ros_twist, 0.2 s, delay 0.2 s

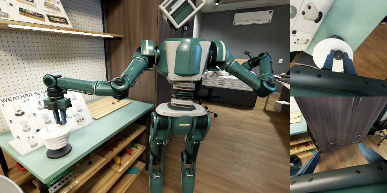R 265 -490 342, 70 48 -53, 66 -72 22, 110. L -191 648 156, 0 0 -100, -21 -98 0, 25. Base. Camera -868 270 504, 95 -5 -31, -5 -100 1

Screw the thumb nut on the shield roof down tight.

right_twist: {linear: {x: 0.000, y: 0.000, z: 0.000}, angular: {x: 0.00, y: 0.00, z: 0.00}}
right_gripper: {position: 0.110}
left_twist: {linear: {x: 0.000, y: 0.000, z: 0.000}, angular: {x: 0.00, y: 0.00, z: -1.95}}
left_gripper: {position: 0.019}
cmd_vel: {linear: {x: 0.000, y: 0.000}, angular: {z: 0.00}}
